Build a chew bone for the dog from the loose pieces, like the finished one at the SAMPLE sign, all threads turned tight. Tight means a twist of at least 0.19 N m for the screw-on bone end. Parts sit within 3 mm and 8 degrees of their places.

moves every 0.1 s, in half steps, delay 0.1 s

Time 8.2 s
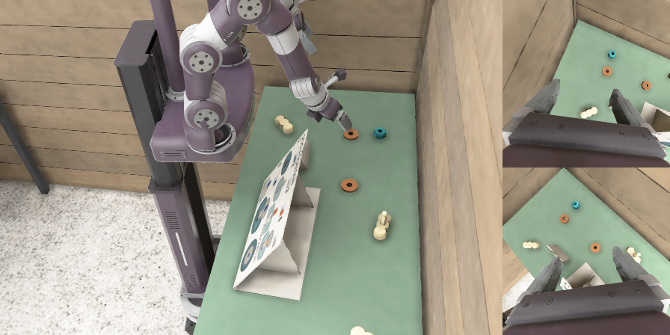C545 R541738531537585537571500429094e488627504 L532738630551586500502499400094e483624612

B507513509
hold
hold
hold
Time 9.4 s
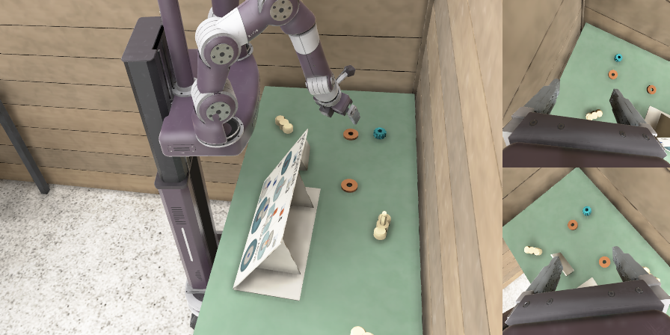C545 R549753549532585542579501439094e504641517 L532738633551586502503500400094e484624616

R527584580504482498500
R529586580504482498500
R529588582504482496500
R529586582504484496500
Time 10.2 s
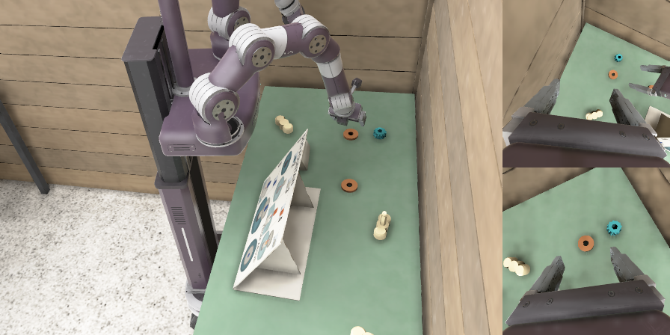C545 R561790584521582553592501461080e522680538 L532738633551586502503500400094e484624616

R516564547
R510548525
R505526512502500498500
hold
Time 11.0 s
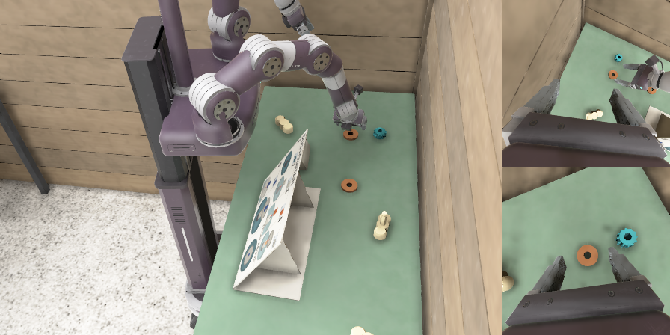C545 R563800591520581555593500464080e523693542 L532738633551586502503500400094e484624616

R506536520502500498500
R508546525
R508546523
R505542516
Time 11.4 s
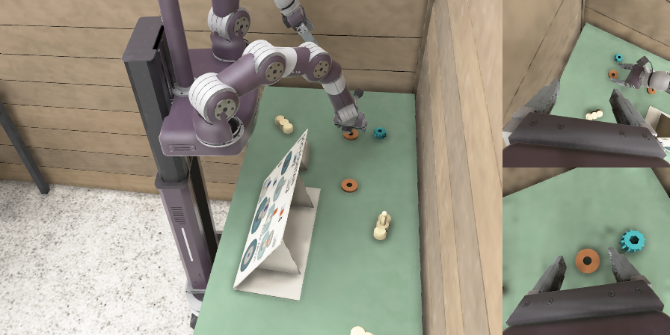C545 R565808595521581555594500465080e523703544 L532738633551586502503500400094e484624616

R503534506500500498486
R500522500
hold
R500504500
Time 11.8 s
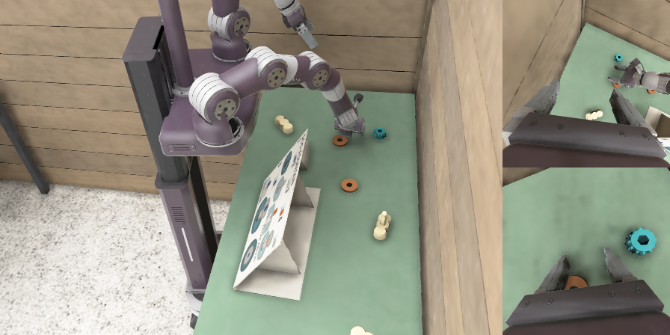C545 R565813596521581555594500465066e522708544 L532738633551586502503500400094e484624616

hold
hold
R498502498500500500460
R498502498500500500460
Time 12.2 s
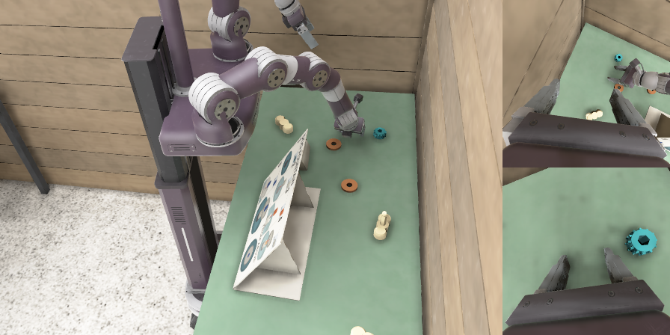C545 R565814596521581555594499465039e522708544 L532738633551586502503500400094e484624616

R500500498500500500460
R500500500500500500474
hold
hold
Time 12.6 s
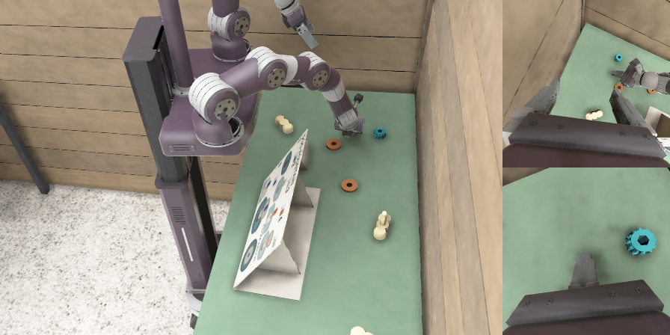C545 R565813596521581555594499465000e522708545 L532738633551586502503500400094e484624616

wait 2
R484486483500496500540
R469470467500492500540
R454454452500488502540
R439446441498486502540
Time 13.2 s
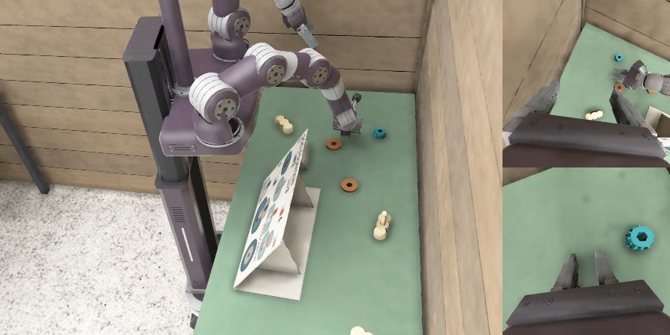C545 R561809592519581556595499468054e522700542 L532738633551586501503500400094e484624616

R434442434498484502500
R434448440498482502500
R452480462498486502500
R472510484498492502500
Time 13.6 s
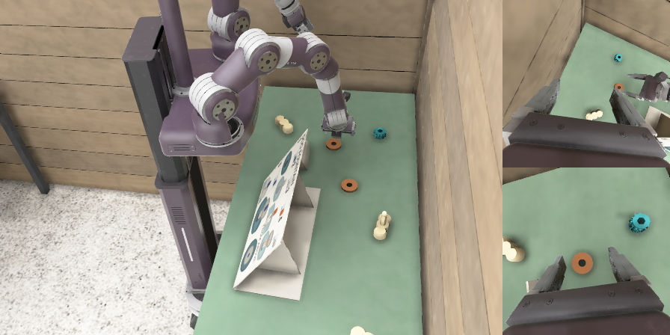C545 R549798580513581556598499479080e521686536 L532738633551586501503500400094e484624616

R490518495500496502500
R496508498500498502500e510504503
hold
hold
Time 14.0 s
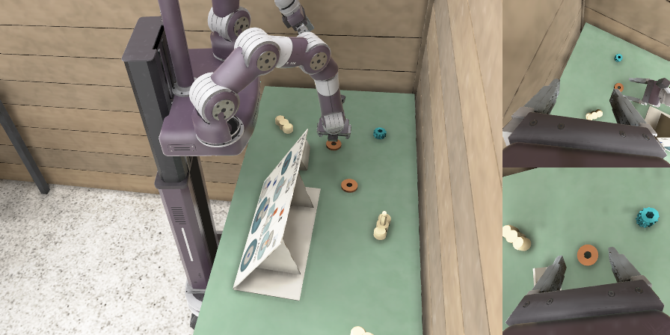C545 R547800579511582556598500481080e522687536 L532738633551586501503500400094e484623616

hold
R501520508
R502538520
R504548526
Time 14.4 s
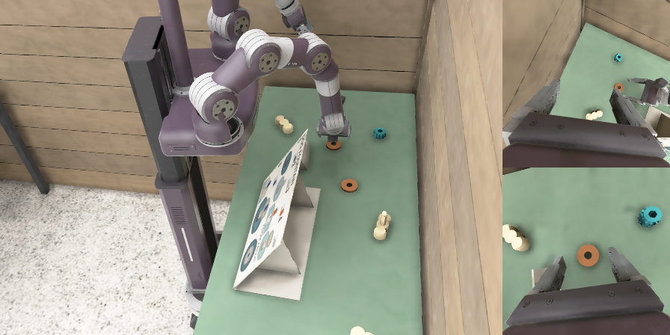C545 R547804581510582556598501481080e522691538 L532738633551586502503500400094e484623616

R504550524
R501544516
R501534506500502498486
R500522500
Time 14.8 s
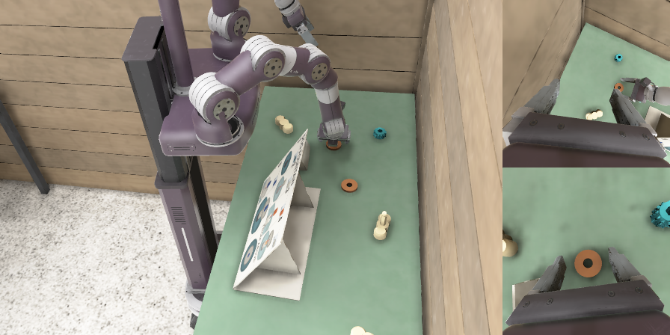C545 R547813584511582556598500481066e521700540 L532738633551586502503500400094e484623616

hold
R500504500
hold
hold
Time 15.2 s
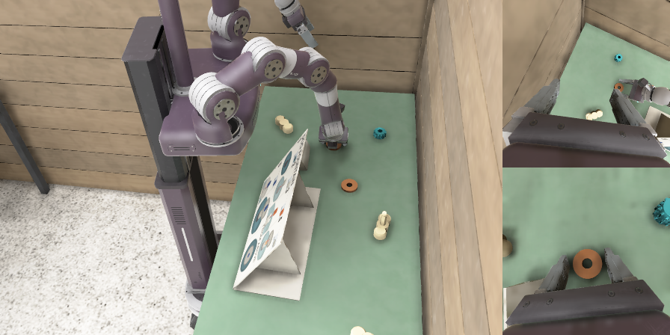C545 R547814584511582556598500481066e521702540 L532738633551586502503500400094e484623616

R498500500500500500460
R498500498500500500460
R500502498500500500460
R500502500500500500490
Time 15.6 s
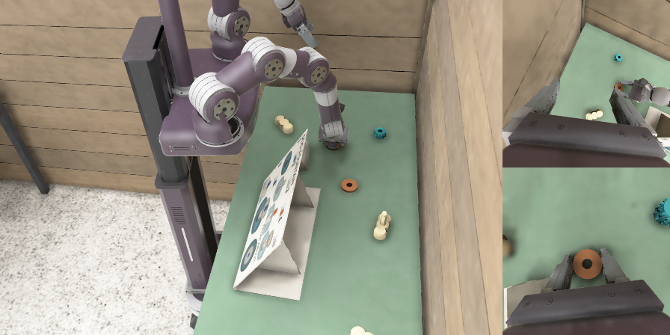C545 R547814584511582556598500481053e521702540 L532738633551586502503500400094e484623616

R500502500500500500490
R498502498500500500490
hold
hold
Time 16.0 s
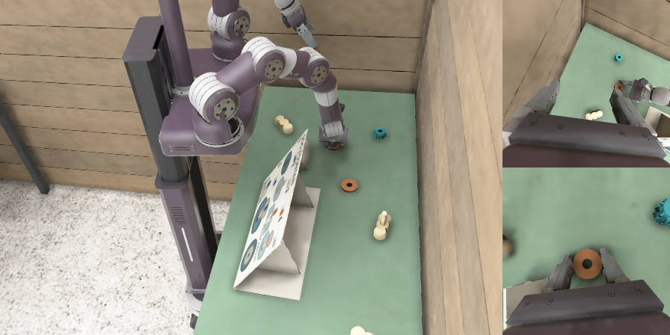C545 R547814584511582556598500481053e521702540 L532738633551586502503500400094e484623616

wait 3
R499478494 L515518487500506500500
R500454482 L534536473500512500500
R506436459498508502500 L552556457498520500500
R510434433498518502500 L567572446498526500500
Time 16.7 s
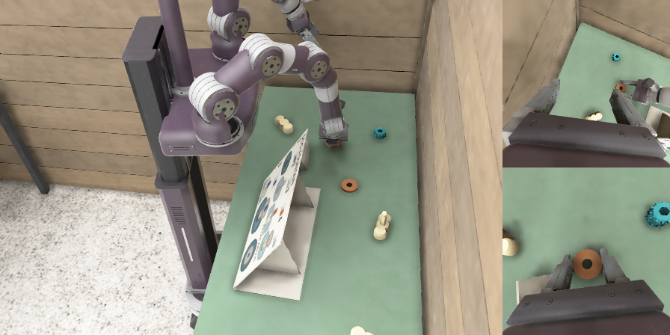C545 R548805580513582555598500478053e522693537 L538744628550586497495499400094e492629618

R512450409496526502500 L577582439500530498500
R515474394494532505500 L579582437500532496500
R514486390494536505500 L578584435498532496500
R514490390494536503500 L579584437498530496500
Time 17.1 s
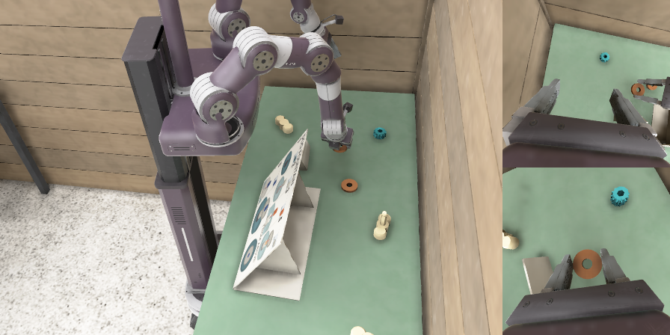C545 R551797559522584549590501457053e522682525 L555762616549586485473499404094e512645618

R516490388494536503500 L579584437497530494500
R516488386494538501500 L579584437497530492500
R516488386496538500500 L579582437497530492500
R516490386498538500500 L579582437499530492478
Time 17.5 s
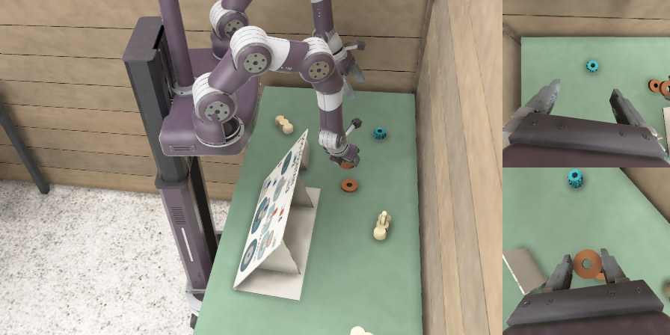C545 R555795536533585540576501435053e522678511 L572780602547584473452498412094e528665615

R514490388498538498500 L573582441499528492500
R514488388500538496500 L565580446497524492500
R514488388500538496500 L545566464497516492500
R514488388500538498500e492492434 L526550480
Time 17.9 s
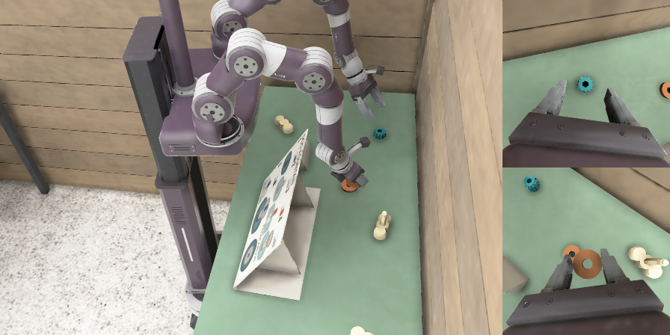C545 R558792513544585530556500417053e520675497 L586796592545582464438499422072e537684610

R514486388502538496500e490492435 L511528491
R513488396501536494500e486496439
R512490415501528494500 L498502500
R509494439502520496500
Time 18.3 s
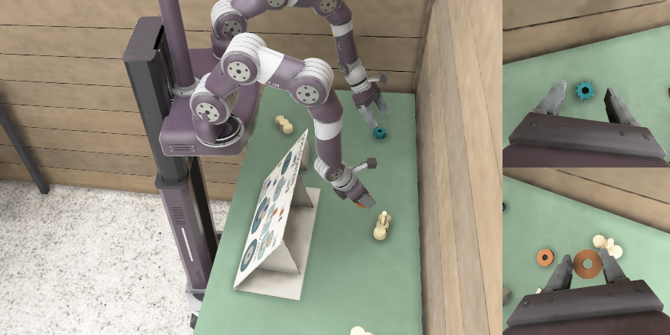C545 R561789492553582520534501406053e518674484 L588799590546581463437500422072e538688609

R503496466500512498500
hold
hold
hold
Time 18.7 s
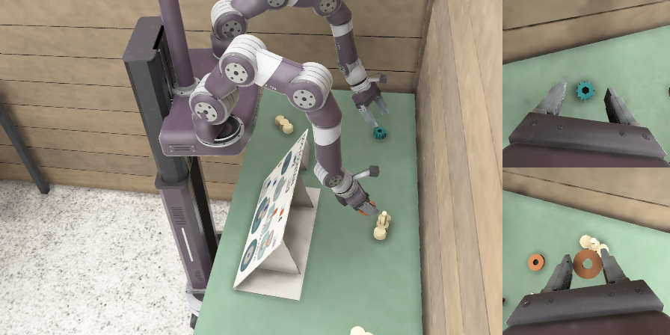C545 R562789487555582517529500404053e517674482 L588799591546581463438500422072e538688609

hold
R524504498 L507520491
R548508496 L515540483
R558512497 L513548485
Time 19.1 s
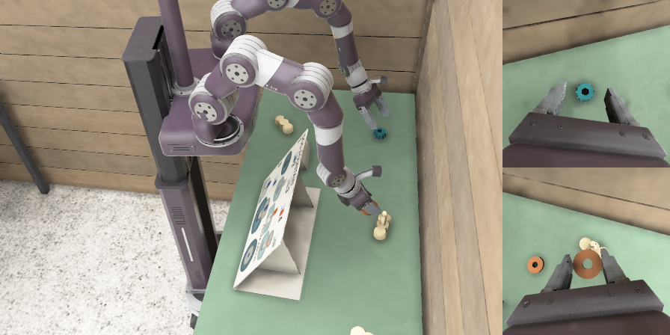C545 R567789487554582517529500404053e519675482 L589803589546581463437500422072e539692608

R558512497 L507544493
R538516497 L500540498
R514520499 L498534500500500500485
R502524500 L498522500
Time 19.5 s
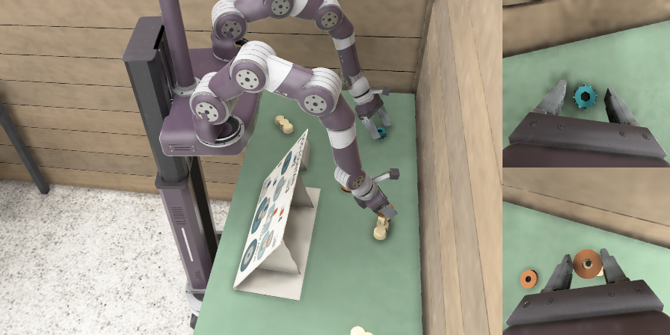C545 R576793486554582517529500404053e523680483 L590812588545581463437500422058e539701607

R498528500 L498512500500500500460
R498528498 L498504500502500498460
R498526498 L498502500502500500490
R496526500 L498502500500500500490
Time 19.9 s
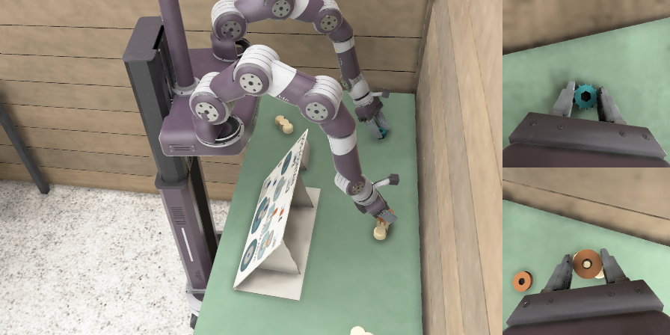C545 R576798486555582517529500404053e524685483 L590813588546581464437500422042e539702607

R498526500 L498502500500500500490
R498526500
R498526500
R498526500
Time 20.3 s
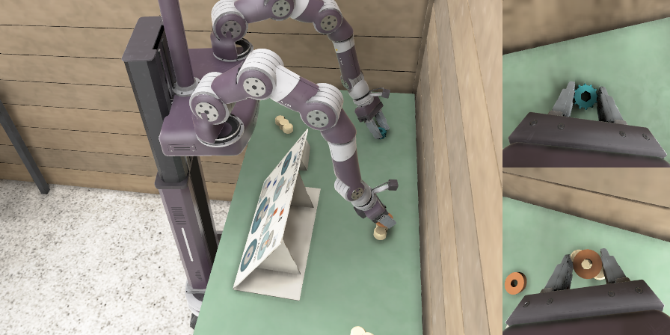C545 R576804486555582517529500404053e524691482 L590813588546581464437500422042e539702607

R498524500
hold
R498504500
hold
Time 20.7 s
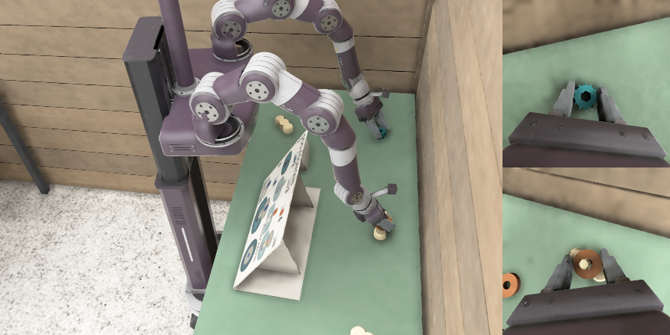C545 R576807486555582517529500404053e524694482 L590813588546581464437500422042e539702607

hold
R498502500500500500516
hold
hold
hold
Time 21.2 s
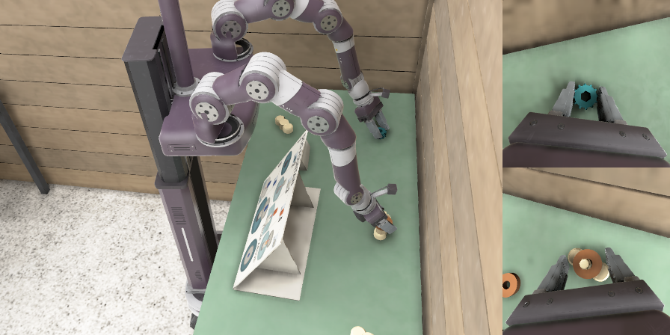C545 R576807486555582517529500404069e524694483 L590813588546581464437500422042e539702607

R494498499
R482484496
R467468491
R449448493500496500500
R436440502500490502511
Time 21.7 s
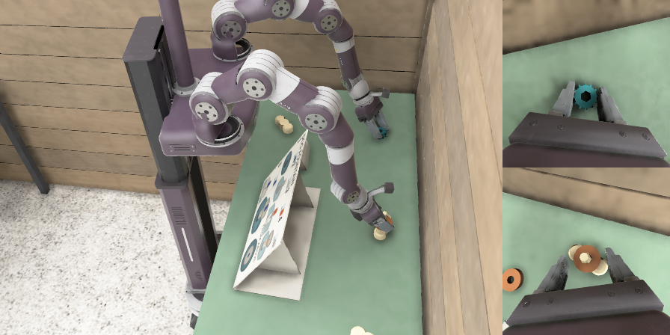C545 R571802485555582517529500404069e521686481 L590813588545581464437500422042e539702607

R437448536500476502500
R448466573500460504500
R463486598498452504500
R471496607500448502500
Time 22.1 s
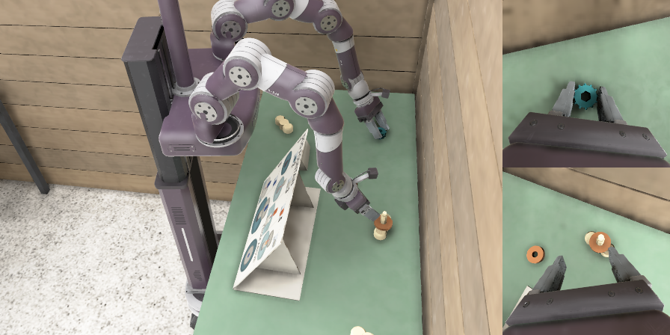C545 R558792497547584528552500415080e519676484 L590813588545581464437500422042e539702607

R474500613502446500500
R476502611504446498500
R479512606506450497500
R482522592506458497500
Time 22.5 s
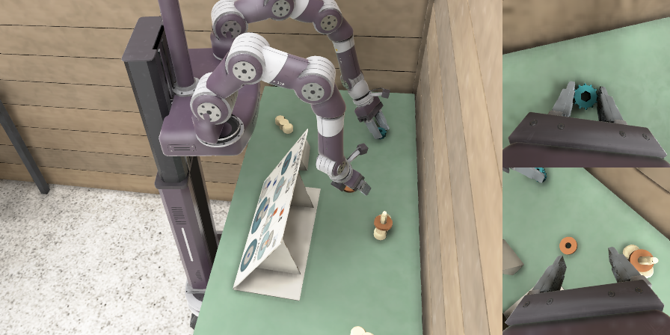C545 R554793517536583543577500436080e522678495 L590813588545581464437500422042e539702607

R489534559506474497500
R499538528504488498500
R501526510
hold
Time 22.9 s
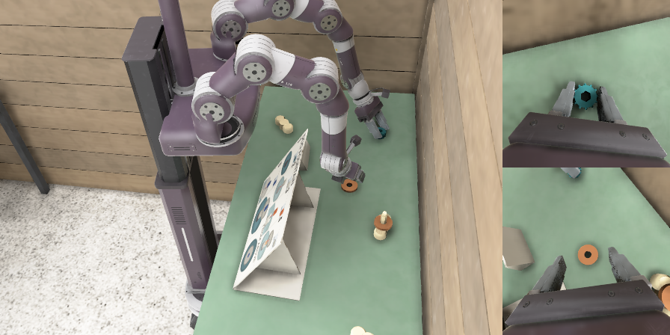C545 R553800528529582550586500450080e525685499 L590813588545581464437500422042e539702607

hold
hold
R498502500
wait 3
R503520508
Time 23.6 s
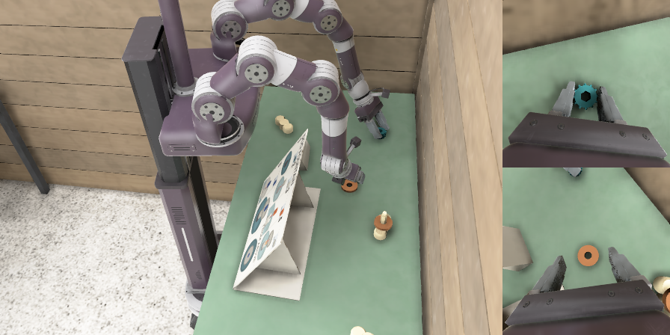C545 R553800528529581550586500450080e524685499 L590813588545581464437500422042e539702607

R508538517
R512548521
R510550521
R505544514
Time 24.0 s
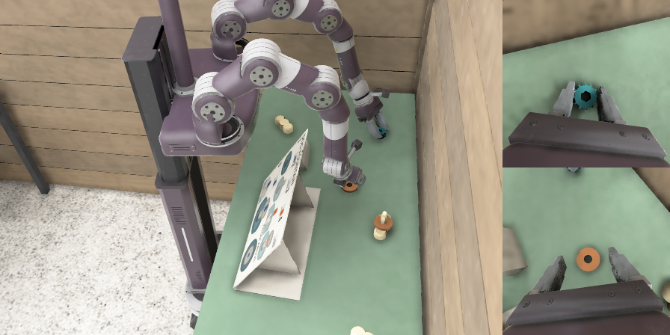C545 R555808532529581550586501450080e526694503 L590813588545581464437500422042e539702607

R503534506498502498486
R500520500
R498510500500500500500
hold
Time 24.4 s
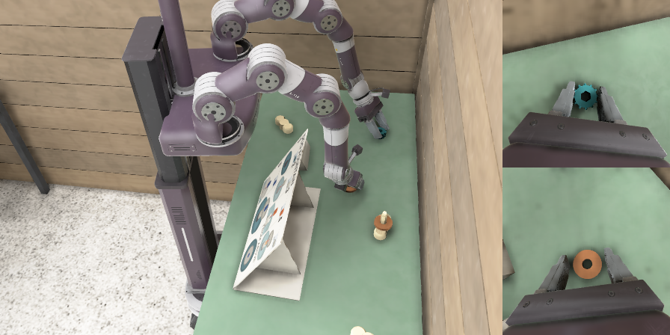C545 R556814533529582550586500449066e526699504 L590813588545581464437500422042e539702607

hold
hold
R498502500500500500460
R498502500500500500460
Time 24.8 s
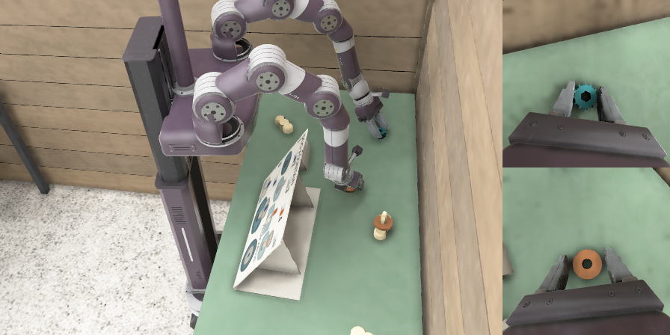C545 R556814533529582550586500449051e526699504 L590813588545581464437500422042e539702607

R500502500500500500460
R500502500500500500490
R498502500500500498490
R498502500500500498490
R498502500500500500500
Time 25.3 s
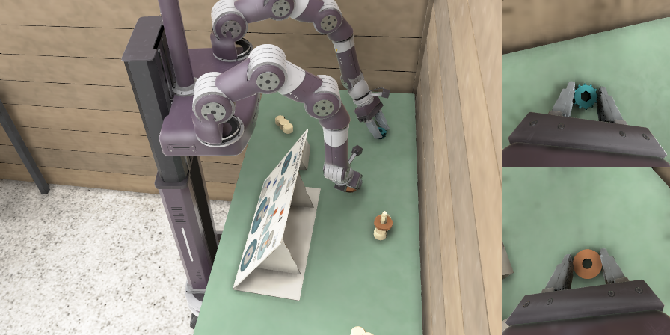C545 R556814533530581550586500449051e526699504 L590813588545581464437500422042e539702607

hold
hold
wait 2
R500476500 L498482500
R502450504500502500500 L498460500
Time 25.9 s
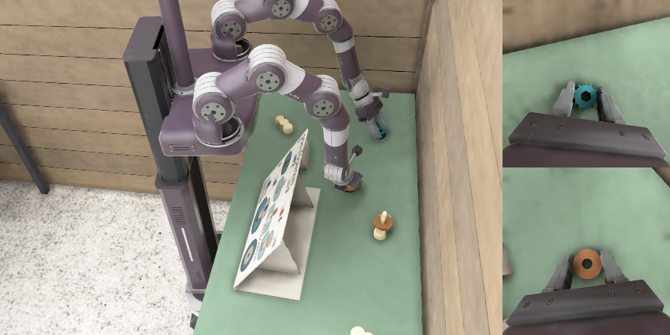C545 R556812533529582550586500449051e526697504 L590812588545581464437500422042e539700607

R510424517500508500500 L500434500500496500500
R517410531500512500500 L498420500500494500500
R526410546500518500500 L500410500500488500500
R533420553500522500500 L500414500498484500500
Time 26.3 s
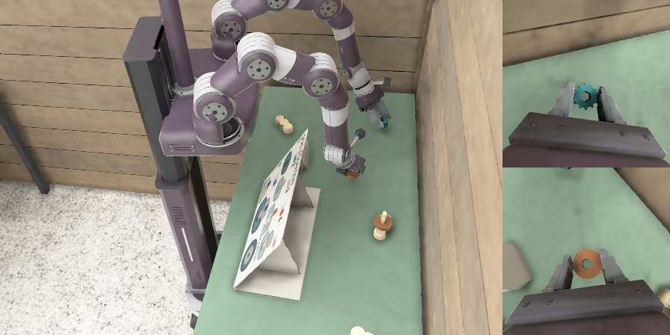C545 R559795539534582547581500442051e523681510 L590796588548581466441501419042e537685606

R530438547500518500500 L500432502498484500500
R521458534502514500500 L500454502500488500500
R512478519 L500476500
L500492498500498500500
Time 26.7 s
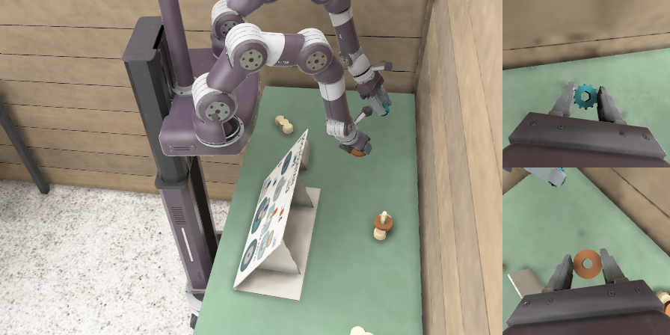C545 R564785547539581543575500433051e520672517 L591785588550581470449500414042e535674604

hold
R498502500
hold
B499494500
B498484500
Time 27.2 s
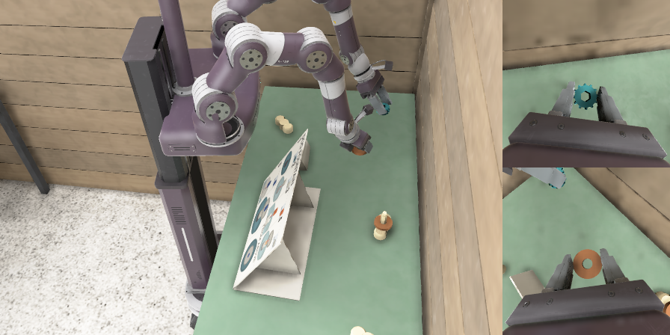C545 R564785547539581543575500433051e520672516 L591785588550581470449500414042e535674603

B497472500
B495461500
B494452499
B493445499
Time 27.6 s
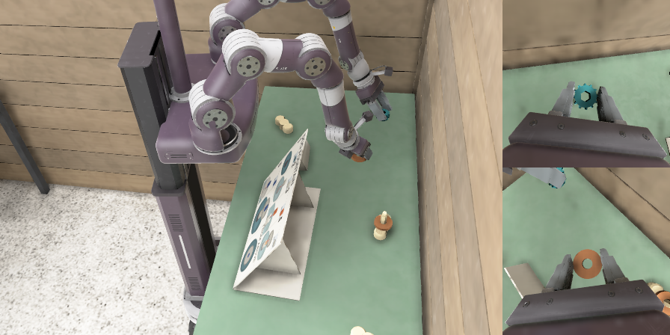C545 R562785534538581543575500434051e517672501 L588785575550581470449500414042e532674588

B493438499
B492435500
B492434499
B492433499
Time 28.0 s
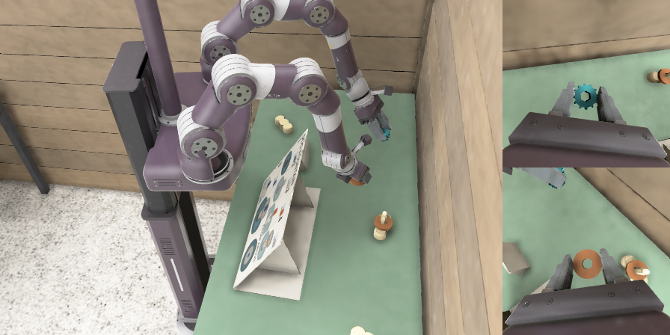C545 R557785507539581543575500433051e512672474 L583785549550581470449500414042e527674561

B492435499
B492440500
B493447500
B495455499
